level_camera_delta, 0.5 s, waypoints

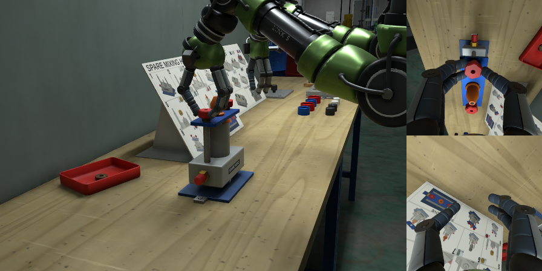R 161 191 1250, 0 100 0, 30 0 -95, 51, tips 0 -35 146, 12 33 147, -12 33 147. L -1 174 841, 1 100 0, -89 1 45, 23, tips 0 20 144, 12 -20 146, -12 -19 146. Base. Camera 365, -1 26 96, 100 3 0

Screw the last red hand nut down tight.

R500500500500499500501t500500500i500500500m500500500 L500500500500502500507t500504500i500496500m500496500 B500500500
